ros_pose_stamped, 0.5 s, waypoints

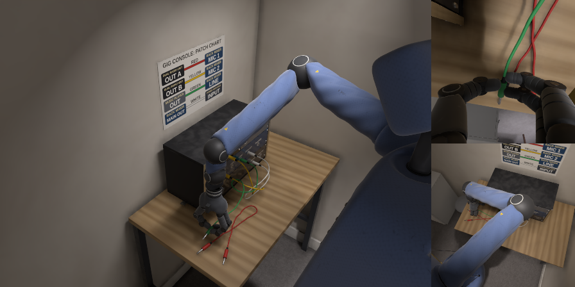R 615 76 806, -5 10 -99, -89 -45 0, 5, tips 0 -15 158, 15 12 159, -15 12 159. Base. Camera -123 597 1861, 66 -48 -58, -59 -81 1
pose: {position: {x: 0.6152, y: 0.0757, z: 0.8064}, orientation: {x: -0.851, y: 0.523, z: 0.047, w: 0.028}}
gripper: {position: 0.0049}
thumb: {thumb_x: 0.0000, thumb_y: -0.0151, thumb_z: 0.1577}
index: {index_x: 0.0152, index_y: 0.0124, index_z: 0.1592}
middle: {middle_x: -0.0152, middle_y: 0.0122, middle_z: 0.1591}
base: {forward: 0.0000, left: 0.0000, turn_left: 0.000}

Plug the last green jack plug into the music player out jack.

pose: {position: {x: 0.6010, y: 0.0443, z: 0.8645}, orientation: {x: -0.818, y: 0.572, z: 0.003, w: 0.064}}
gripper: {position: 0.0000}
thumb: {thumb_x: 0.0000, thumb_y: 0.0012, thumb_z: 0.1472}
index: {index_x: 0.0152, index_y: -0.0016, index_z: 0.1520}
middle: {middle_x: -0.0152, middle_y: -0.0013, middle_z: 0.1520}
base: {forward: 0.0001, left: 0.0000, turn_left: 0.000}
